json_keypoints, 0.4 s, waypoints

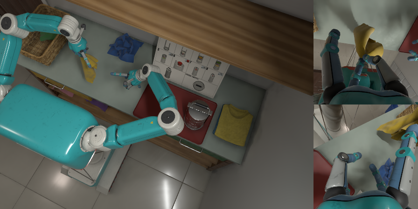R 396 -199 178, -15 65 -74, 97 26 3, 30, tips 0 -22 123, 95 0 110, 0 21 123, -90 0 114. L 398 25 303, 0 0 -100, 80 -60 0, 0, tips 0 -1 122, 75 0 122, 0 -9 128, -83 0 119. Base. Camera -44 -583 1330, 31 14 -94, 40 -92 0
{"right": {"points": [413.9, -277.8, 266.9, 371.7, -205.8, 177.2, 419.9, -192.8, 178.9], "thumb": [0.0, -21.9, 123.2], "index": [95.1, 0.0, 109.6], "middle": [0.0, 21.5, 123.0], "ring": [-90.0, 0.0, 113.8]}, "left": {"points": [398.0, 24.6, 422.9, 405.7, 19.0, 302.9, 389.7, 31.0, 303.0], "thumb": [0.0, -0.9, 121.7], "index": [75.4, 0.0, 121.8], "middle": [0.0, -8.9, 128.0], "ring": [-83.0, 0.0, 118.8]}, "base": [0.0, 0.0, 0.000]}

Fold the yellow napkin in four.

{"right": {"points": [406.7, -273.0, 259.6, 369.0, -188.6, 179.1, 418.0, -179.8, 180.8], "thumb": [0.0, -22.0, 123.2], "index": [96.7, 0.0, 108.1], "middle": [0.0, 21.3, 123.1], "ring": [-94.1, 0.0, 110.2]}, "left": {"points": [395.1, 24.5, 433.3, 403.0, 19.7, 313.2, 386.0, 30.2, 313.3], "thumb": [0.0, -25.4, 100.1], "index": [75.5, 0.0, 121.7], "middle": [0.0, 37.8, 85.7], "ring": [-85.2, 0.0, 117.1]}}
